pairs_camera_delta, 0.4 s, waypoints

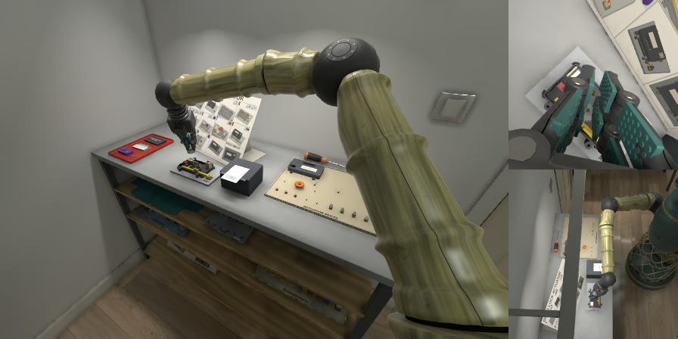R -249 -105 827, 0 52 85, 100 -2 1, 10. Base. Camera 490, 0 -83 -55

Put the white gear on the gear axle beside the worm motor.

position x=-3 y=+26 z=+23 rotation rx=+0.5 ry=-0.3 rz=+0.3 grip=-10
